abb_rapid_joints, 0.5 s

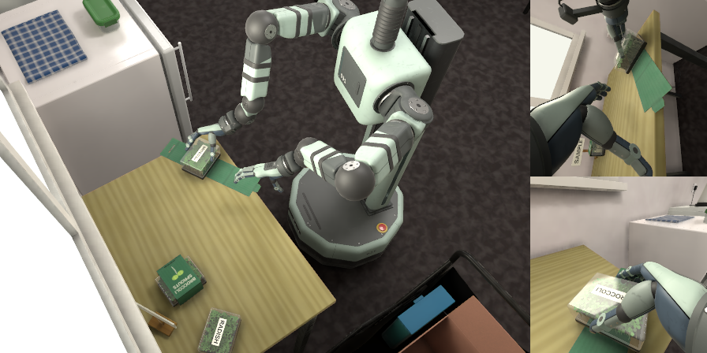R joints 114 -9 23 100 37 43 85, 603 -70 56, 58 51 -63, 66 -75 0, 81, tips 13 -11 103, 17 83 106, 3 83 106, -10 83 102. L joints 109 35 50 131 37 57 -51, 469 123 64, 36 18 -92, -82 53 -21, 81, tips 13 31 89, 18 -110 89, 3 -111 91, -11 -111 88. Torso joints 681. Base. Camera 701 790 1297, -18 -48 -86, -94 35 0
T_ROB_R: MoveAbsJ [113.5,-8.6,23.0,100.1,37.1,43.5,85.2], vmax, fine, tool0;
T_ROB_R: g_MoveTo 80.6;
T_ROB_R: Set_thumb [13.1,-11.1,102.9];
T_ROB_R: Set_index [17.4,82.6,106.0];
T_ROB_R: Set_middle [3.3,82.6,105.6];
T_ROB_R: Set_ring [-9.8,83.3,102.4];
T_ROB_L: MoveAbsJ [109.0,35.3,49.6,131.3,37.0,56.8,-51.2], vmax, fine, tool0;
T_ROB_L: g_MoveTo 80.6;
T_ROB_L: Set_thumb [13.3,30.7,89.1];
T_ROB_L: Set_index [18.0,-109.7,89.4];
T_ROB_L: Set_middle [3.2,-110.7,90.5];
T_ROB_L: Set_ring [-10.8,-111.2,87.5];
Set_torso [680.8];
Set_base [0.0,0.0,0.0];

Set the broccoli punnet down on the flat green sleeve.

T_ROB_R: MoveAbsJ [113.5,-8.6,23.0,100.1,37.1,43.6,85.3], vmax, fine, tool0;
T_ROB_R: Set_thumb [13.3,-15.0,101.4];
T_ROB_R: Set_index [17.5,86.3,104.7];
T_ROB_R: Set_middle [3.3,87.0,105.6];
T_ROB_R: Set_ring [-9.9,87.4,102.4];
T_ROB_L: Set_thumb [13.8,30.9,89.1];
T_ROB_L: Set_index [18.7,-109.7,89.8];
T_ROB_L: Set_middle [3.3,-110.6,90.4];
T_ROB_L: Set_ring [-10.6,-110.9,88.0];
Set_base [0.1,0.0,0.0];
